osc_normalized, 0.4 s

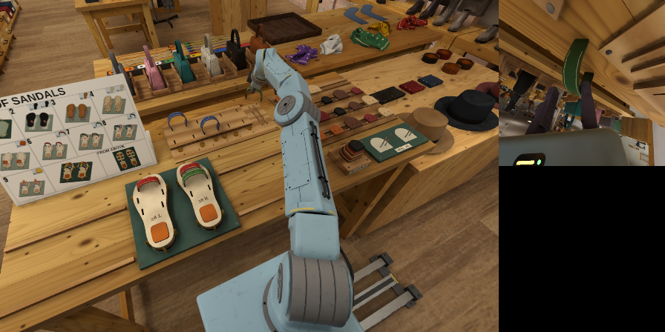R 829 -259 45, 50 2 -87, -69 62 -38, 36. Base. Camera 9 151 626, 58 -28 -77, -43 -90 0

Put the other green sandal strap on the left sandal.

[0.000, 0.000, 0.000, 0.000, 0.000, 0.000, 1.00, 0.000, 0.000, 0.000]
